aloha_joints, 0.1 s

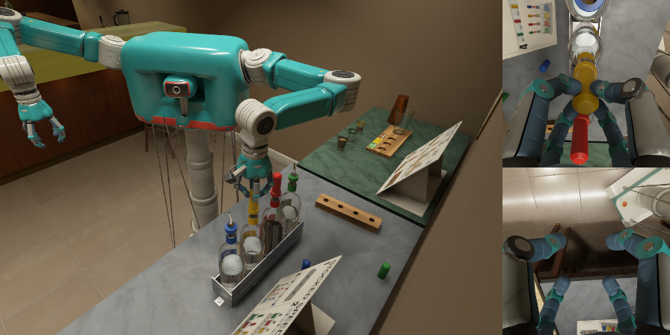R joints 96 87 -96 123 103 -75 -49, 370 -339 355, 0 1 -100, -18 98 1, 56, tips 0 -35 123, 34 0 123, 0 35 123, -35 0 123. L joints 69 72 -62 102 -87 92 -26, 455 342 337, -2 0 -100, 33 -95 -1, 17, tips 0 14 122, 15 0 122, 0 -16 122, -15 0 122. Torso joints 661. Base. Camera 985 440 814, -79 -16 -59, -21 98 2
[1.204, 1.250, -1.077, 1.779, -1.512, 1.599, -0.454, 0.14, 0.000, 0.014, 0.122, 0.015, 0.000, 0.122, 0.000, -0.016, 0.122, -0.015, 0.000, 0.122, 1.680, 1.524, -1.669, 2.155, 1.795, -1.310, -0.853, 0.45, 0.000, -0.035, 0.123, 0.034, 0.000, 0.123, 0.000, 0.035, 0.123, -0.035, 0.000, 0.123, 0.661, 0.000, 0.000, 0.000]

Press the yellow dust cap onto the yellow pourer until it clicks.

[1.207, 1.250, -1.076, 1.779, -1.510, 1.603, -0.454, 0.02, 0.000, -0.013, 0.101, -0.022, 0.000, 0.090, 0.000, 0.022, 0.090, 0.023, 0.000, 0.089, 1.679, 1.525, -1.670, 2.156, 1.794, -1.309, -0.853, 0.45, 0.000, -0.035, 0.123, 0.035, 0.000, 0.123, 0.000, 0.035, 0.124, -0.034, 0.000, 0.123, 0.661, 0.000, 0.000, 0.000]
